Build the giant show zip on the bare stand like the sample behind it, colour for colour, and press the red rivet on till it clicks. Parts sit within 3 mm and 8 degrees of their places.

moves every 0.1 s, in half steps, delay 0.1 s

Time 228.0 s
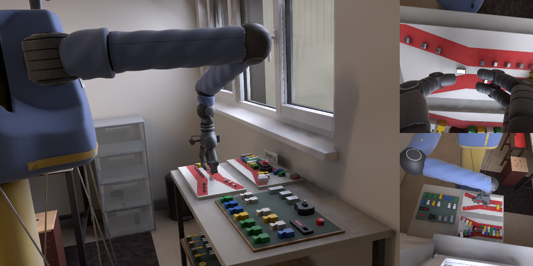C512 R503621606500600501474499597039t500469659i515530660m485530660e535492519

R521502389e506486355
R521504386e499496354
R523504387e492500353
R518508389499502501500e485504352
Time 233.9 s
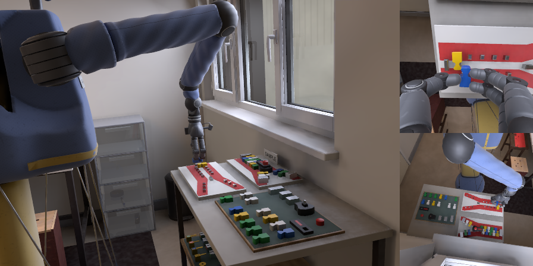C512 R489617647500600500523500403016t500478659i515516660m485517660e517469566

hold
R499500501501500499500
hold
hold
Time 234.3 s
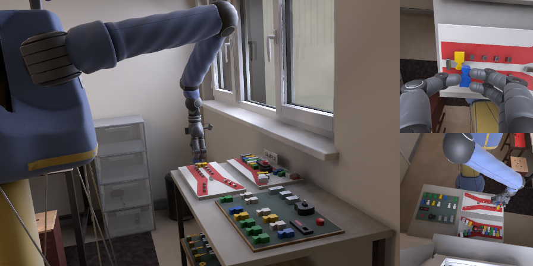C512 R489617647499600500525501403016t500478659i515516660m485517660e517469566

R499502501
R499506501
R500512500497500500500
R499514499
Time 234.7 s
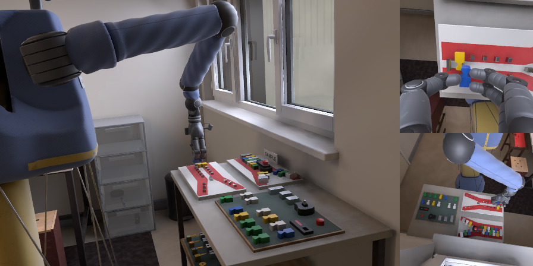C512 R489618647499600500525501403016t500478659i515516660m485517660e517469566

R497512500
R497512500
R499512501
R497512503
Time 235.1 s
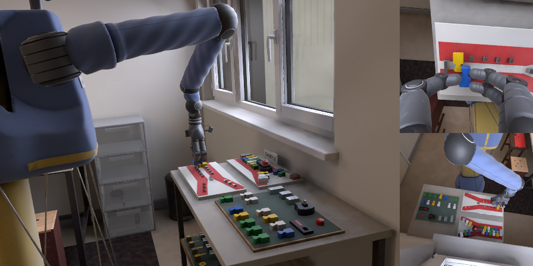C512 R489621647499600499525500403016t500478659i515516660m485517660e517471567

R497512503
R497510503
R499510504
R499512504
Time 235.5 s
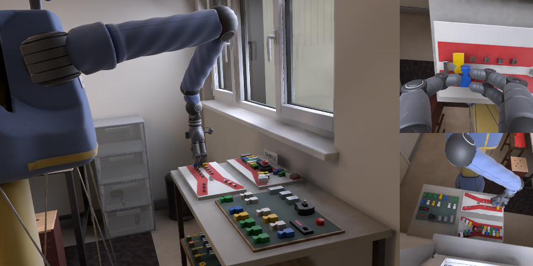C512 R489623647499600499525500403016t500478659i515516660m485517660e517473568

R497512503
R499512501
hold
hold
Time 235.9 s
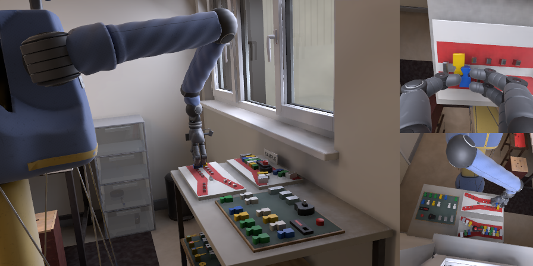C512 R489625648499600499525500403016t500478659i515516660m485517660e517475568

hold
R499504501t500503499i500498499m500497499
Rt500501500i500499500m500499500
Rt500498500i500502500m500502500
Rt500497500i500503500m500503500
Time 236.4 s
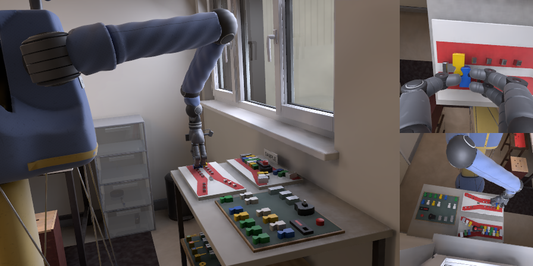C512 R489625648499600499525500403016t500478659i515516660m485517660e517475568

R497498500t500495500i500507500m500506500
R499492499t500490501i500513500m500512500
R505490486t500493500
R513488468
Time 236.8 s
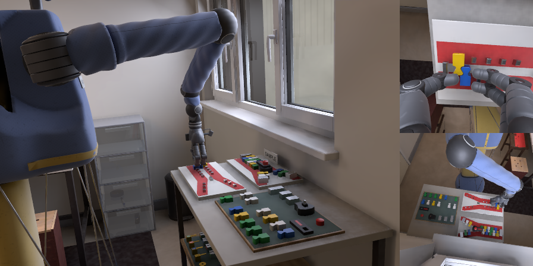C512 R489624647499600499525500403028t500472660i515523660m485523660e517474568

R527490441t500499499
R539492414e544470396
R546494401
R544494402
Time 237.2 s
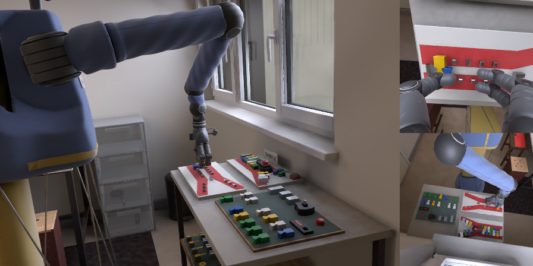C512 R495622635500600500525500403039t500468659i515530660m485530660e522470556

R544498399
R544498399e532482380
R546498401e527480380
R547500402
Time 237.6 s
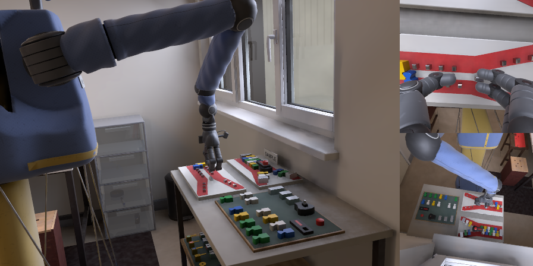C512 R506621612499600500525500403040t500468659i515530660m485530660e529466535

R546502401
R544504399
R546504401e510492378
R544506402e505492377
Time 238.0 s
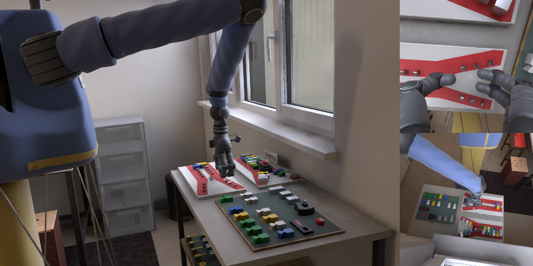C512 R517621590499600500525500403040t500468659i515530660m485530660e533463513

R544506402e501498375
R544508402
R539508414e498530367
R533508427e496552366
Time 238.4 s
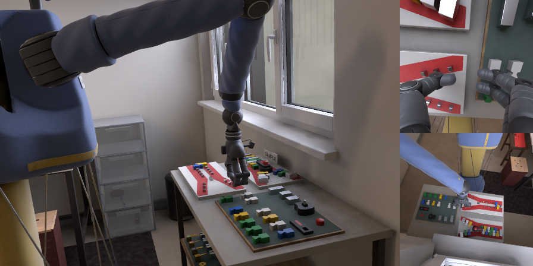C512 R527623568499600500525500403040t500468659i515530660m485530660e533461492

R524508448e494556386
R514506470e494552412
R505502488500500497500
hold
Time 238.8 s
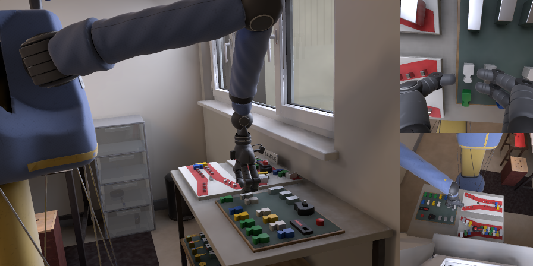C512 R533624555499600500525500403040t500468659i515530660m485530660e533471473

hold
hold
R497516500t500506500i500496500m500495500e497536465
R499530499t500507500i500495500e499562460
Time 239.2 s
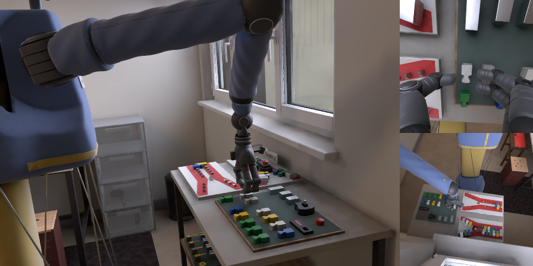C512 R533624555500600500525500403040t500468659i515530660m485530660e533472472

R499526499i500495500m500495500e495556455
R499510501t500503500i500495500m500495500e493540458
R496502502499500499500i500495500m500495500
Rt500502500i500495501m500495500
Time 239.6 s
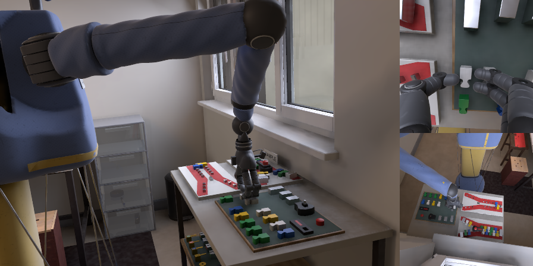C512 R534629554500600500525500403027t500475659i515524660m485524660e533481468

Rt500503500i500495500m500495500
Rt500504500i500495500m500495500
Rt500504500i500495500m500495500
Rt500504500i500495500m500495500
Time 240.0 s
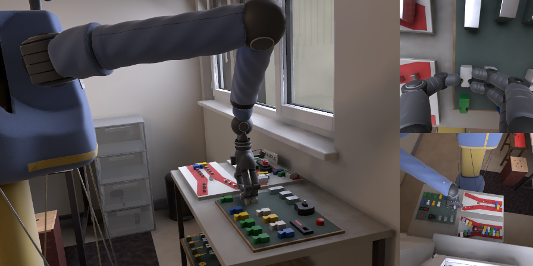C512 R533629554500600499525499403018t500478659i515518660m485518660e533482469

Rt500500499i500499499m500499499
Rt500502497i500498498m500499498
Rt500503497i500498498m500498498
Rt500504498i500496499m500497499
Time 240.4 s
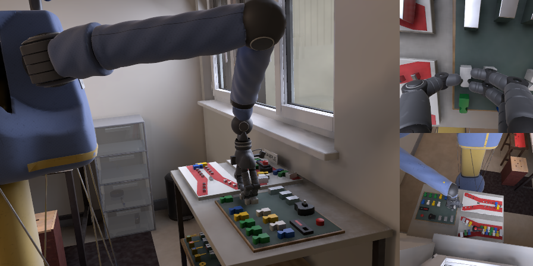C512 R533629554500600499525499403016t500478659i515517660m485516660e533482469

Rt500505498i500496499
Rm500496499
R497498503i500495498
R496490504e493512466
R493480513e493518461
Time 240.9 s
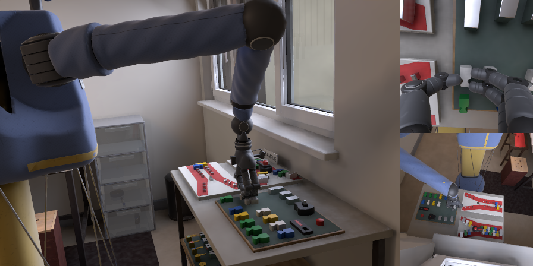C512 R533628554500600499525499403016t500478659i515517660m485516660e533481469

R483472539e498522485
R473468565e505508515
R466470583e509498541
R461474592e509498552
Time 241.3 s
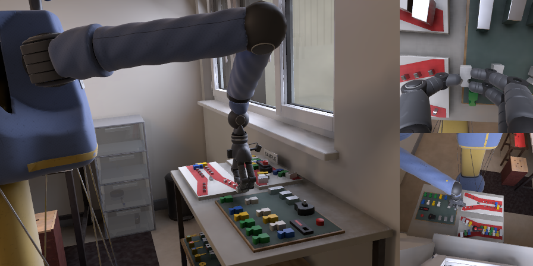C512 R530623562500600500525500403016t500478659i515517660m485516660e534483472

R457484599e508502565
R456488604e507504569
R456494606e504510575
R455494608501500501500e501508572
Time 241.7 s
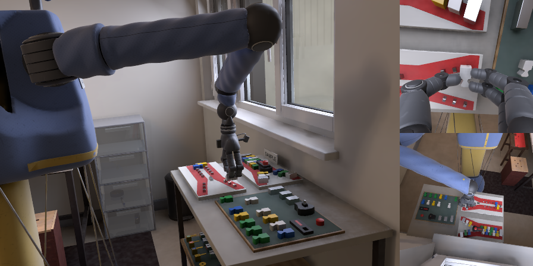C512 R522618583500600499525499403016t500478659i515517660m485516660e536482494

R455498608
R455498608
R455500608
R455502608
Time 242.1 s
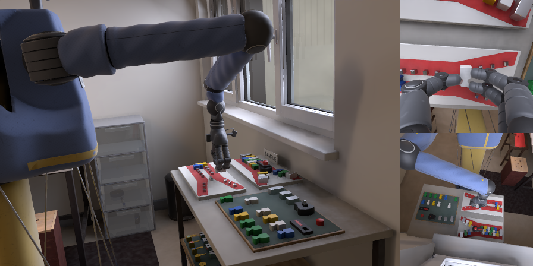C512 R512617607500600499525499403016t500478659i515517660m485516660e535484518

R456504609
R456506606e479508579
R458506595e477488572
R466506581
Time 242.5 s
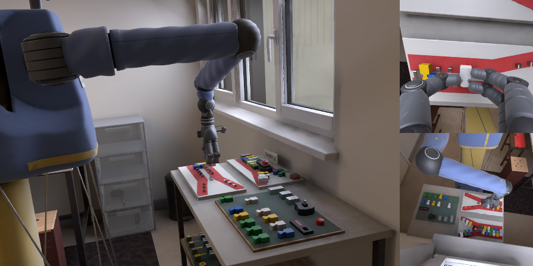C512 R502618631499600499525499403016t500478659i515517660m485516660e530487542

R477504557
R484504535
R494502516
R496502504
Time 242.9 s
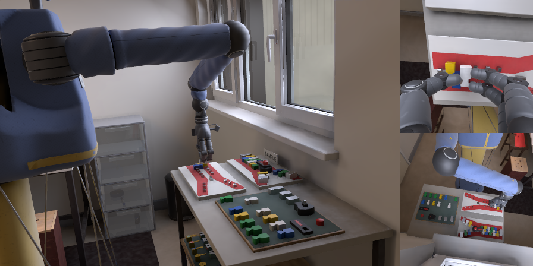C512 R497619644500600499525499403016t500478659i515517660m485516660e525487555

hold
hold
R499502501
R499506501
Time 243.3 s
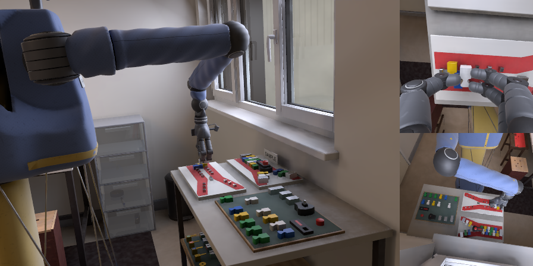C512 R496619645500600500525500403016t500478659i515517660m485516660e524487555

R499510501
R497514500500502500500
R497514500
R499512501
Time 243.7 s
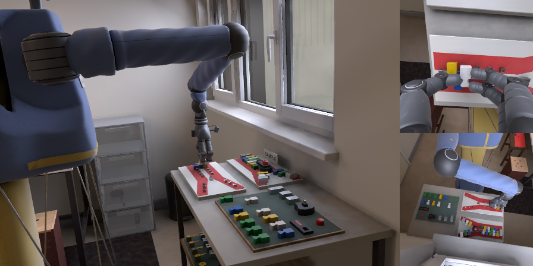C512 R496621645500600500524500403016t500478659i515517660m485516660e524488555

R497510503
R496510504
R496510504
R497510503
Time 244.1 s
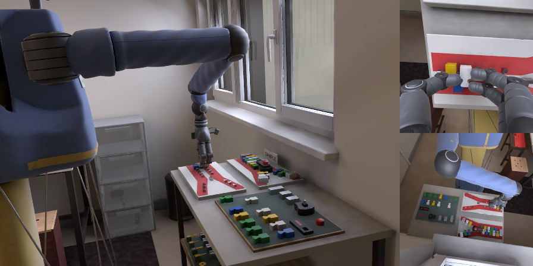C512 R496623645499600500524500403016t500478659i515517660m485516660e524490556

R497512503
R499512501
hold
hold
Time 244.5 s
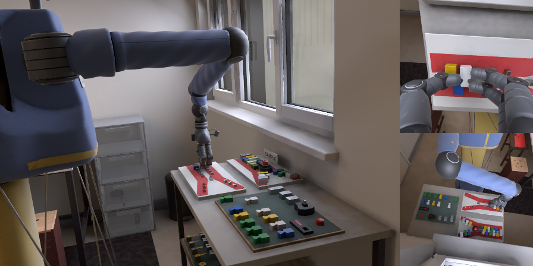C512 R496625645500600500524500403016t500478659i515517660m485516660e524492556

R497502503
R497504503499500499500t500502499i500498499m500499499
Rt500499500i500501500m500501500
R497502500t500498500i500502500m500502500
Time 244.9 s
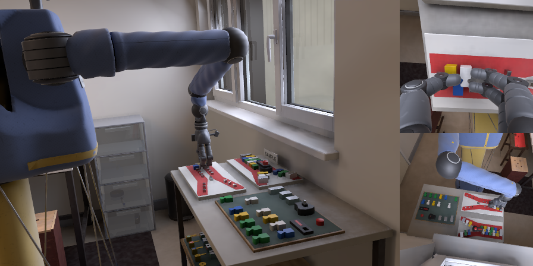C512 R496626645500600499524499403016t500478659i515517660m485516660e524492557

R497498500t500496500i500503500m500503500
R499494499t500495500i500505500m500505500
R502490486t500491501i500510500m500511500
R504486466t500493500i500510500m500511500
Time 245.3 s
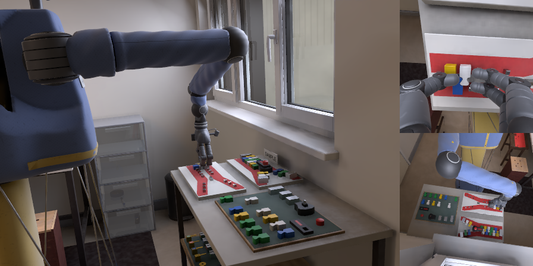C512 R496625645500600499524499403024t500474659i515521660m485520660e524491557

R511488429t500496500
R519490397m500504500e543476377
R521494383
R520496382
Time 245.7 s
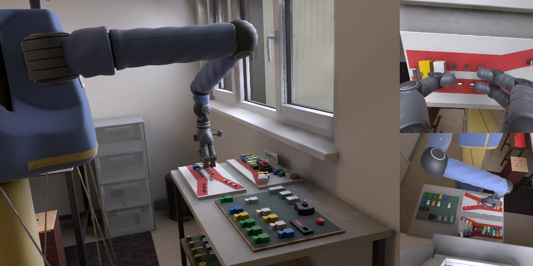C512 R500622627500600500524500403039t500468659i515530660m485529660e529487543

R520500382
R521500383
R518502383e516488359
R518502383e510488354
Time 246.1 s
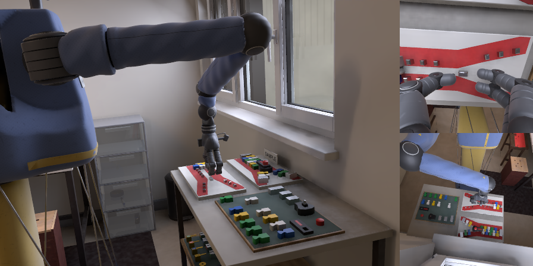C512 R505622601500600500524500403039t500468659i515530660m485530660e535485518

R520504385e504494348
R521506383e497498347
R521508383e490500346
R518510386e483502348
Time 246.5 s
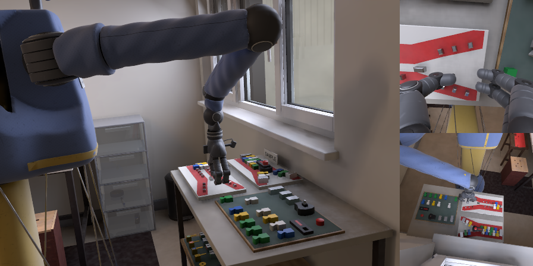C512 R510622574500600500524500403039t500468659i515530660m485530660e536483492

R516512400e479502361
R515510416
R509506440
R504506463
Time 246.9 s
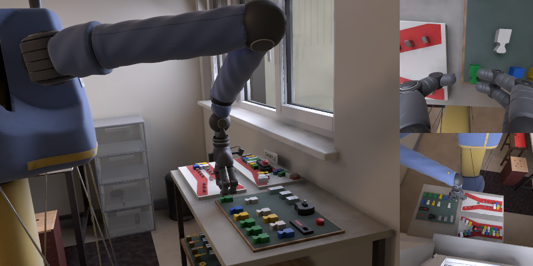C512 R514624553500600500524500403039t500468659i515530660m485530660e533482468

R501502484
R500502497
hold
hold
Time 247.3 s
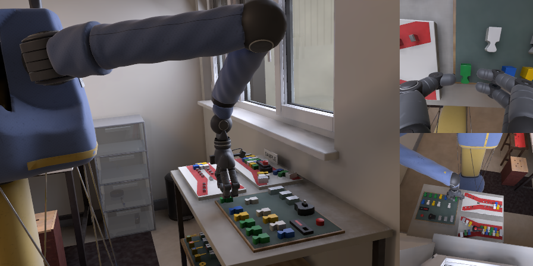C512 R515625549500600499524499403039t500468659i515530660m485530660e532483463

R497512503t500506500i500495500m500495500
R497524503t500507500
R496520502i500495500m500495500
Rt500503500i500495500m500495500
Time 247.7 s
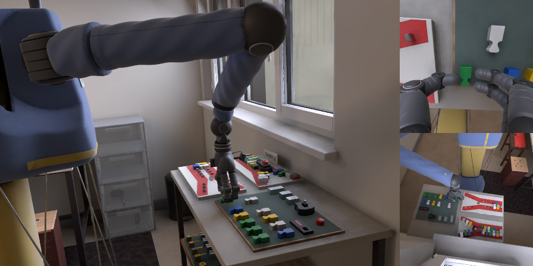C512 R514628550500600499524499403030t500474659i515526660m485526660e532485464

Ri500495500m500495500
R499500501t500502500i500495500m500495500
Rt500503500i500495500m500495500
Rt500504500i500495500m500495500
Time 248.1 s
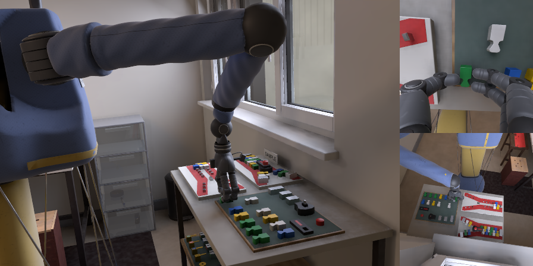C512 R514629550500600499524499403022t500476659i515520660m485520660e532485464

Rt500504500i500495500m500495500
Rt500501500i500498500m500495500
Rt500500499i500499499m500499499
Rt500502498i500498499m500499499
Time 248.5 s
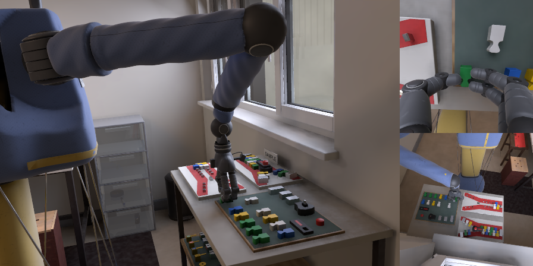C512 R515628550500600499524499403016t500478660i515517661m485516661e532485464

Rt500503498i500498499
Rt500504498i500497499m500498499
Rt500505498i500496499m500497499
hold
R497500503t500506497i500495498m500496498
R496492507500504500500
R494482516500514500500
R487476540500538500500e499498499
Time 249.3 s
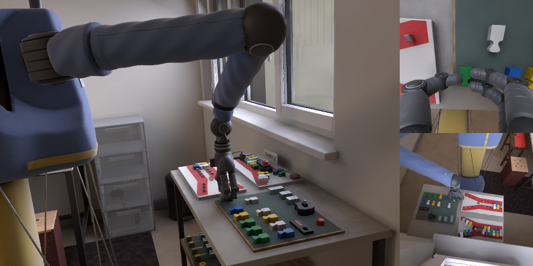C512 R514627550500600499521499402016t500478659i515517660m485516660e532485464

R483476563500560500500e505498521
R479480576500572500500e507508537
R478484580500576500500e507516539
R476490582500580500500e507520539
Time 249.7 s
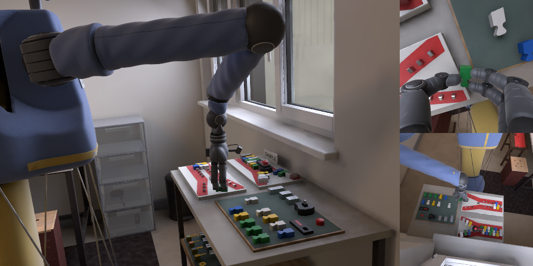C512 R511622564500600499476499403016t500478659i515517660m485516660e535483475

R478486580500580500500e506518538
R478490580500580500500e504518539
R476492582500582500500e504518537
R478490583501582499500
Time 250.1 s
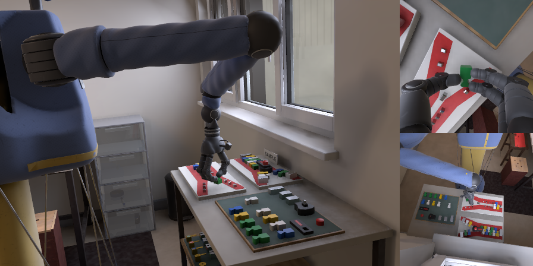C512 R506620582499600499424499435016t500478659i515517660m485516660e536487492

R478492583501580499500
R476496582500582500500
R478498583500582500500e500524541
R478500583500582500500
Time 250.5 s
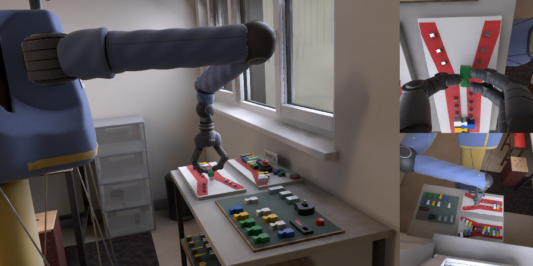C512 R501618600499600499400499492016t500478659i515517660m485516660e536492509

R476500584500584500500e495518544
R478502583501584499500e493490551
R478502583501582499500e492496550
R475504583500582500500e491490551
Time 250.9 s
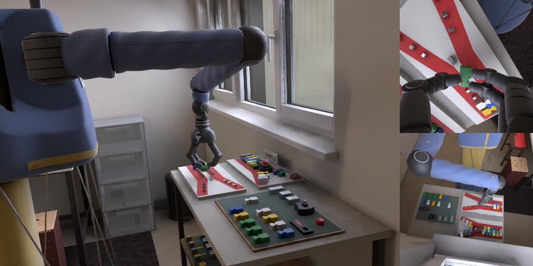C512 R497618618500600500415500553016t500478659i515517660m485516660e534493527

R478506580500582500500
R483502574501572499500e491510533
R482506560501562499500e494518521
R488502546501544499500e497514506
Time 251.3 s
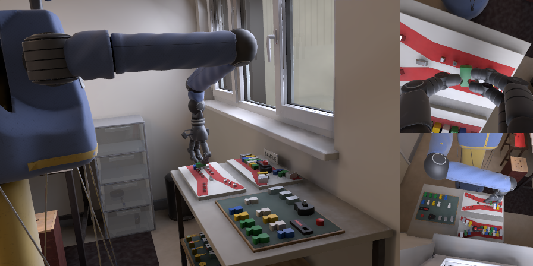C512 R492619635499600499458500591016t500478659i515517660m485516660e529494544

R490504529501528501500e507512490
R493504513e509510476
Re512508473
R501498501501500499500
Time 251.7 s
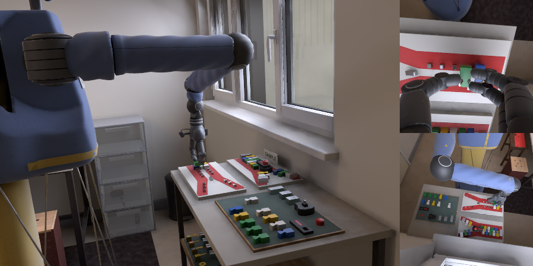C512 R491620640499600500475500597016t500478659i515517660m485516660e527497550

R499500501
hold
R496502502
R497506500
